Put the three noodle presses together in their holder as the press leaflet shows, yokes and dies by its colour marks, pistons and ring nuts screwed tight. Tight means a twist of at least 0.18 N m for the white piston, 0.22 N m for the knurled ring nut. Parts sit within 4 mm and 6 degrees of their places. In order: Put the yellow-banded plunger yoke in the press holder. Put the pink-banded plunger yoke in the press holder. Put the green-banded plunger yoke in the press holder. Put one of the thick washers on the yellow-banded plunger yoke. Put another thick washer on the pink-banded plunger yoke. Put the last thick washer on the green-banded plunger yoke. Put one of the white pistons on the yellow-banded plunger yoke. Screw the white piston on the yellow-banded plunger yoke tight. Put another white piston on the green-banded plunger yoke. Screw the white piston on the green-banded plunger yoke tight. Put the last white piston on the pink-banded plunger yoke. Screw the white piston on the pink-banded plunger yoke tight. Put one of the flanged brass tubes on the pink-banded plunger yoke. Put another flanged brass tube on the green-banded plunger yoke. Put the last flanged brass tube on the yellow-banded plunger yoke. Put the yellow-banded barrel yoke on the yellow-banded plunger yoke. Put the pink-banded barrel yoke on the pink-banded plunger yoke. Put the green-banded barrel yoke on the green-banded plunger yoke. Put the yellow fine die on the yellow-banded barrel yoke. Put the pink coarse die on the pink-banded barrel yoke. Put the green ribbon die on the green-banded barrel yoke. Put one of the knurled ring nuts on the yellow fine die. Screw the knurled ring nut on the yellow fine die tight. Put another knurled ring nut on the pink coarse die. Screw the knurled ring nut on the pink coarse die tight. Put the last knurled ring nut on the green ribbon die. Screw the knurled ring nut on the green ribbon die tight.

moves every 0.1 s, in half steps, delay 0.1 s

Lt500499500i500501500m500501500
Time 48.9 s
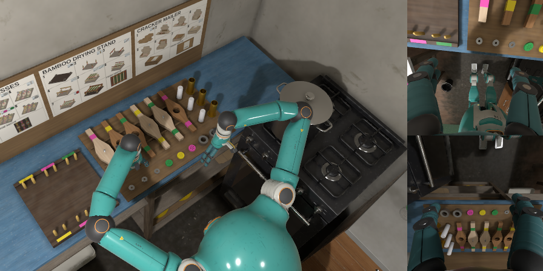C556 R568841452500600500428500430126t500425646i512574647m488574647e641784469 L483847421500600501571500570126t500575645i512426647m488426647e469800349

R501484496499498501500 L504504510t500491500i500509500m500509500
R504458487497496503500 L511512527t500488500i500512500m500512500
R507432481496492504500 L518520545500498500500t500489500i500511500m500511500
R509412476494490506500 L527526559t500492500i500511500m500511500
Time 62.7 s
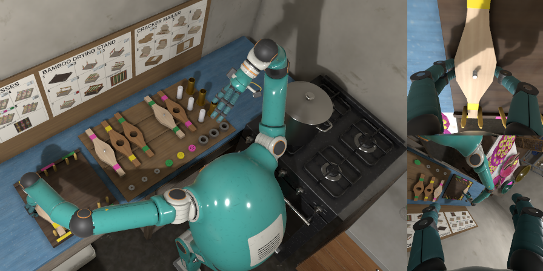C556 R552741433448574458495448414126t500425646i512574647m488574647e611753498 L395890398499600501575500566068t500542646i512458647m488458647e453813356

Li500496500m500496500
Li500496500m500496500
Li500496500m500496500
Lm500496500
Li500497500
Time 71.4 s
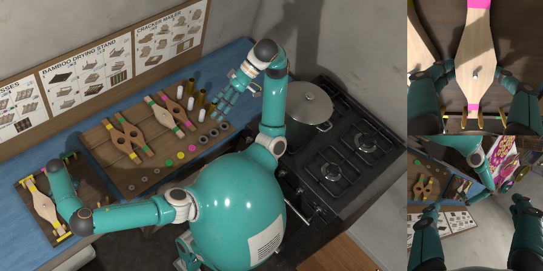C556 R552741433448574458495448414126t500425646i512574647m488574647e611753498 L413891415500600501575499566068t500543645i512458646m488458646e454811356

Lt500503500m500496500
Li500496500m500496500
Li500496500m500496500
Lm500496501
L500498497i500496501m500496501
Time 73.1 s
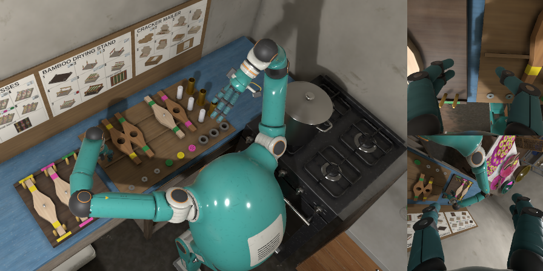C556 R552741433448575458495448414126t500425646i512574647m488574647e611753498 L447878448499600500575500566076t500547645i512454646m488454647e450810372

L577496576
L577498576
L577496576
L576496575e513502590
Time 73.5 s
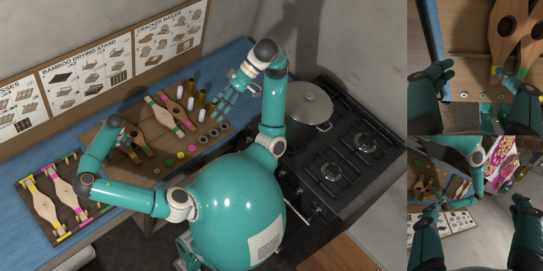C556 R552741433448575458495448414126t500425646i512574647m488574647e611753498 L464877465500600500575500566076t500547645i512454646m488454647e449812390

L577496576500502500500e521496593
L577498576
L576498575
L575498577
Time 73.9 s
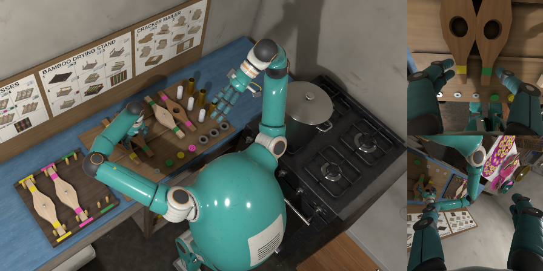C556 R552741433448575458495448414126t500425646i512574647m488574647e611753498 L482877482500600500576500565076t500547645i512454646m488454647e454813411

L576496578
L577496576
L577496576
L577498576
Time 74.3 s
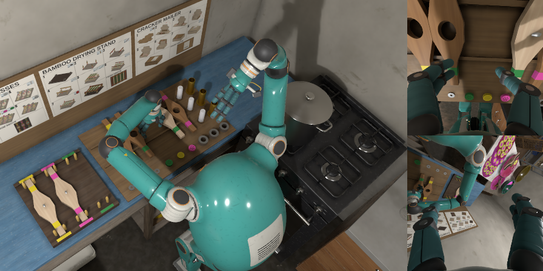C556 R552741433448575458495448414126t500425646i512574647m488574647e611753498 L499876499500600500576500565076t500547645i512454646m488454647e464814430

L574498574
L571500568
L553508552
L532518533502500501500
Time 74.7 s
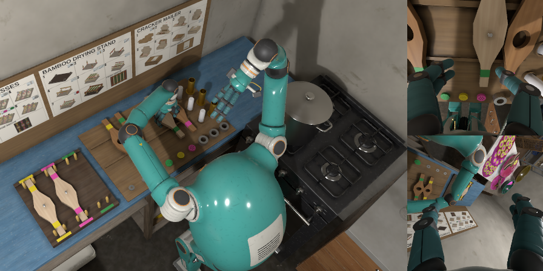C556 R552741433448575458495448414126t500425646i512574647m488574647e611753498 L515876515500600500576500565076t500547645i512454646m488454647e480816447

L513514516
hold
L500500500
hold
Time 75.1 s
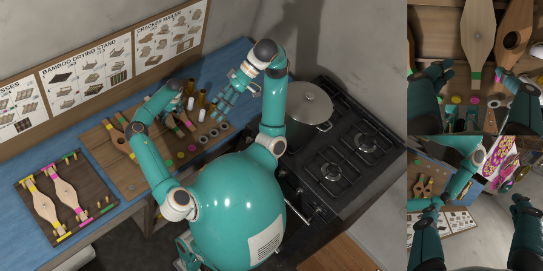C556 R552741433448575458495448414126t500425646i512574647m488574647e611753498 L517878518500600500576500565076t500547645i512454646m488454647e485817451

L502504497
L516516487e495496496
L529530477500498500500e496506499
L531542474e496518499
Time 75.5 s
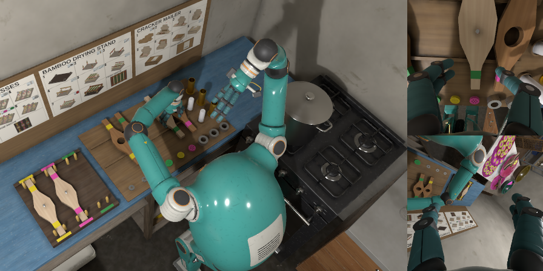C556 R552741433448574458495448414126t500425646i512574647m488574647e611753498 L520880516500600500576500565076t500547645i512454646m488454647e485817451

L525546481500498500500
L504538501
L486526517
L473512527
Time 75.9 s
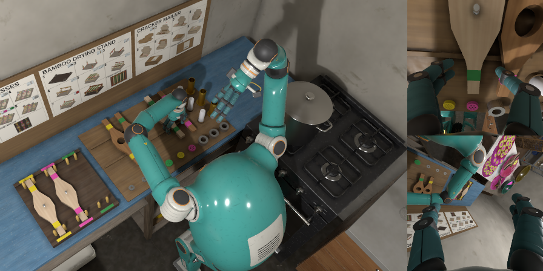C556 R552741433448575458495448414126t500425646i512574647m488574647e611753498 L523889514499600500575500567076t500547645i512454646m488454647e485821451

L471502531
L472498532
L471498533
L471500533
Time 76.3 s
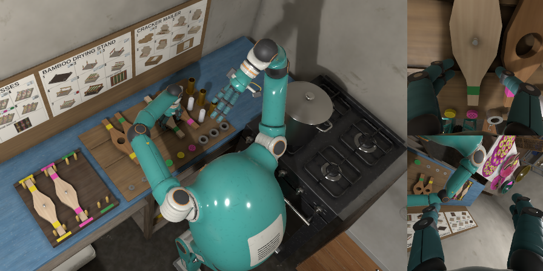C556 R552741433448575458495448414126t500425646i512574647m488574647e611753498 L517890521500600500575500566076t500547645i512454646m488454647e487823453

L472502532
L472502532
L475502529
L486502517
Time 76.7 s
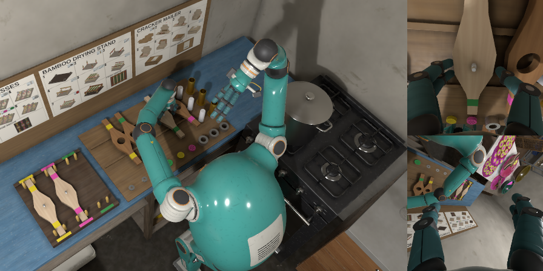C556 R552741433448575458495448414126t500425646i512574647m488574647e611753498 L510890528500600500575500567076t500547645i512454646m488454647e492825455

hold
L500500500
hold
Lt500497500i500504500m500503500
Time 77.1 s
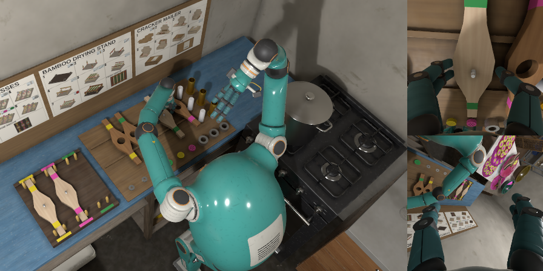C556 R552741433448575458495448414126t500425646i512574647m488574647e611753498 L509890529500600500575500566076t500547645i512454646m488454647e494825456

Lt500496500i500505500m500504500
Li500505500m500504500
Lt500495500i500499500m500504500
Lt500495500m500505500
Lt500501500i500501500m500500499
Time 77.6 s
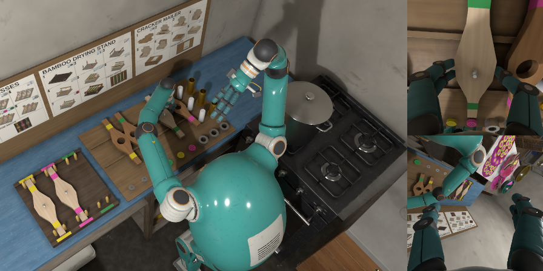C556 R552741433448575458495448414126t500425646i512574647m488574647e611753498 L509890529500600500575500566068t500542646i512456646m488458647e494825456

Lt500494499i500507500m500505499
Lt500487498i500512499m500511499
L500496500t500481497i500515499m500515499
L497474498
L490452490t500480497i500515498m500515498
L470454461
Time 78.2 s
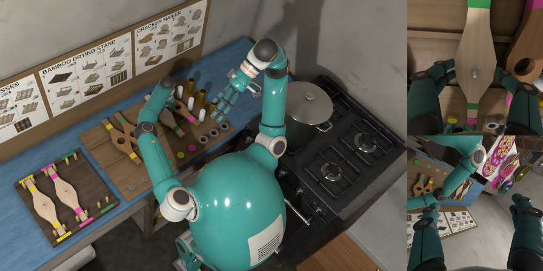C556 R552741433448574458495448414126t500425646i512574647m488574647e611753498 L509887528500600500575500566065t500541645i512459647m488459647e494824456

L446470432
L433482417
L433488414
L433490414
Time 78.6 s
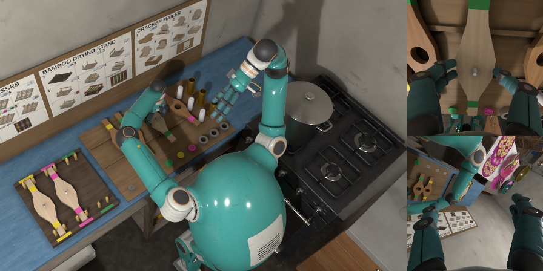C556 R552741433448574458495448414126t500425646i512574647m488574647e611753498 L497881514499600501575500566065t500541645i512459647m488459647e477818445

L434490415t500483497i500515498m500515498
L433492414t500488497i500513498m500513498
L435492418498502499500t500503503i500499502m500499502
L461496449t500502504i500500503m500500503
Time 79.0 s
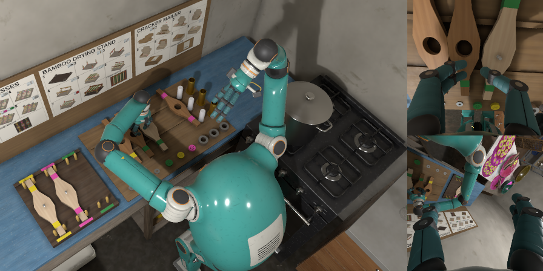C556 R552741433448574458496448414126t500425646i512574647m488574647e611753498 L482878495499600501575500566020t500517641i512479644m488479644e461816426

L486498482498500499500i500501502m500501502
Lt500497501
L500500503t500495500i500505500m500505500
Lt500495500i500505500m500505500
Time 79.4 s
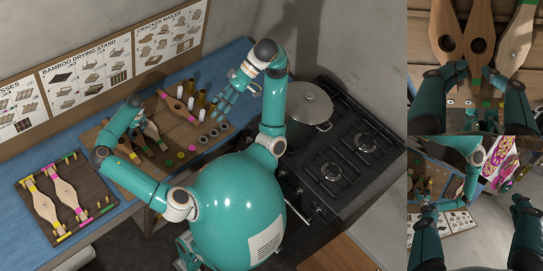C556 R552741433448574458495448414126t500425646i512574647m488574647e611753498 L479878491500600500575500566023t500519645i512479647m488479647e457815419

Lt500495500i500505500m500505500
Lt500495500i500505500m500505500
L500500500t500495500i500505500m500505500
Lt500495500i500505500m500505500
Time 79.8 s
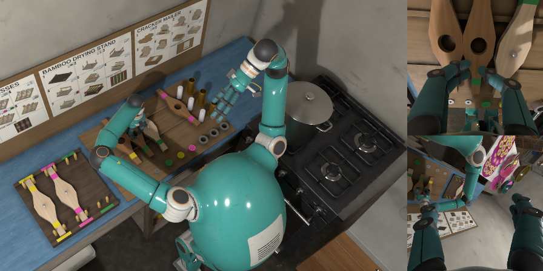C556 R552741433448575458495448414126t500425646i512574647m488574647e611753498 L479878491500600500575500566011t500513645i512485647m488485647e457815420

Lt500495500i500505500m500505500
Lt500498500i500502500m500502500
L506492502t500512500i500491500m500491500
L517482508500502500500t500522500i500482500m500482500
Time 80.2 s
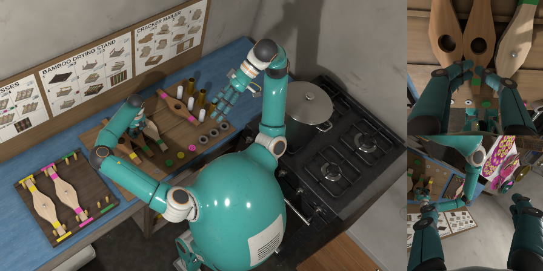C556 R552741433448575458495448414126t500425646i512574647m488574647e611753498 L479878491500600500575500566002t500508645i512489647m488489647e457815420

L538482517t500526500i500475500m500475500
L556492526500504500500t500527500i500475500m500475500
L565500531500506500500t500519500i500481500m500481500
L566502532
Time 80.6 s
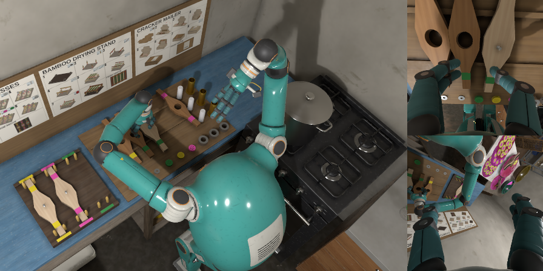C556 R552741433448575458495448414126t500425646i512574647m488574647e611753498 L488875495500600500577500564060t500540646i512462647m488462647e460814425

L554508525500504500500
L534518514
L515518507
L503508502
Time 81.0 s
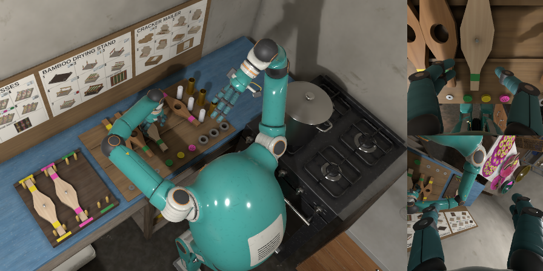C556 R552741433448575458495448414126t500425646i512574647m488574647e611753498 L499878500500600500578500562074t500546646i512455647m488455647e466815433

hold
hold
L515514481
L530528465
L531540461
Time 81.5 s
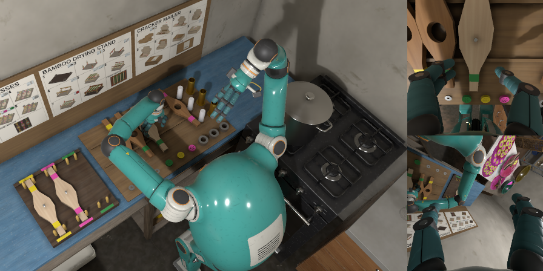C556 R552741433448574458495448414126t500425646i512574647m488574647e611753498 L500879498500600500578500562074t500546646i512455647m488455647e465817433

L525546469
L507540491
L490526515498500499500
L478514528
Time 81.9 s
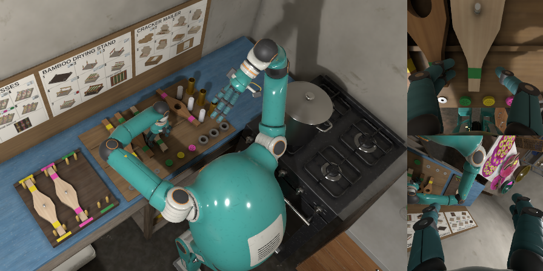C556 R552741433448575458495448414126t500425646i512574647m488574647e611753498 L505888492500600501578500562074t500546646i512455647m488455647e464821431

L474506533
L473500535
L473498535
L473500535
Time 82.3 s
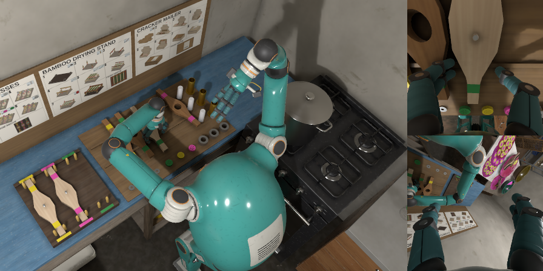C556 R552741433448575458495448414126t500425646i512574647m488574647e611753498 L500890499501600499578500562074t500546646i512455647m488455647e466823434

L473502535
L473502535i500499500
L476502530i500498500
L485502519i500498499
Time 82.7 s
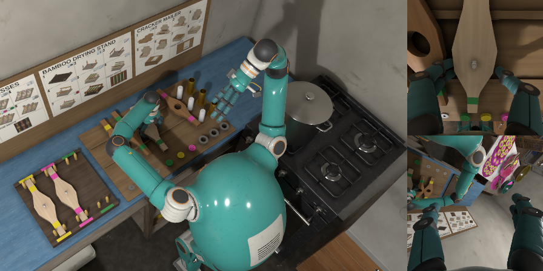C556 R552741433448575458495448414126t500425646i512574647m488574647e611753498 L494890507501600499578500562074t500546646i512455647m488455647e469824438

hold
Li500499499
hold
Lt500496500i500504500m500503500
Li500506501m500504500
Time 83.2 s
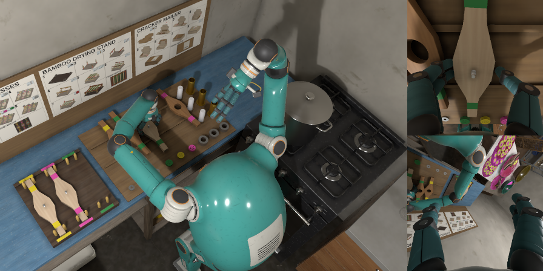C556 R552741433448575458495448414126t500425646i512574647m488574647e611753498 L492890509500600500578500562075t500546646i512454646m488455647e470824439

Lt500496500m500504500
Lt500496500i500501501m500504500
Lt500501500i500499500m500505500
Lt500498499i500503499m500502499
Lt500490499i500508499m500507499
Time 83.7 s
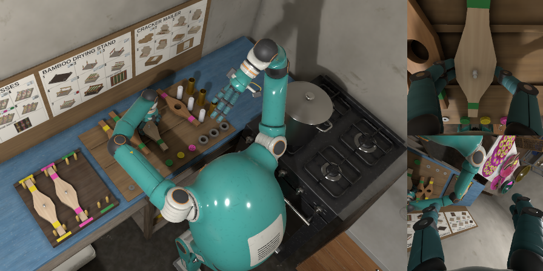C556 R552741433448575458495448414126t500425646i512574647m488574647e611753498 L492890509500600500578500562069t500543646i512457647m488459647e470824439

Lt500482498i500513499m500511499
L498496499t500481497i500513499m500513499
L498474496t500480496i500515498m500515498e497478495
L491452488i500516498
L471454462t500481497
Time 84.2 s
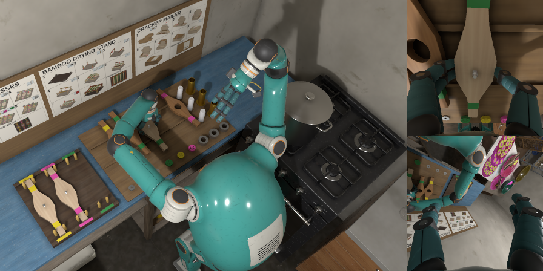C556 R552741433448575458495448414126t500425646i512574647m488574647e611753498 L491888509500600500578500562065t500541645i512459647m488459647e470822438

L450468435500498500500
L438478421
L438484418
L436486416
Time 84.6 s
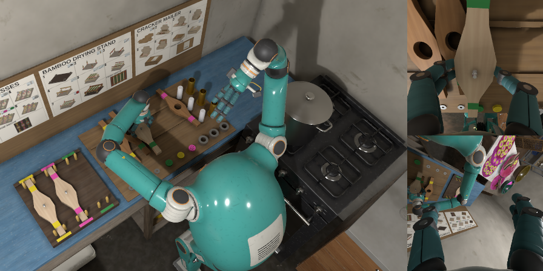C556 R552741433448574458495448414126t500425646i512574647m488574647e611753498 L482880496500600500578500563065t500541645i512459647m488459647e460817426

L436488416498498499500
L436488416
L436488414
L436486416e483482408
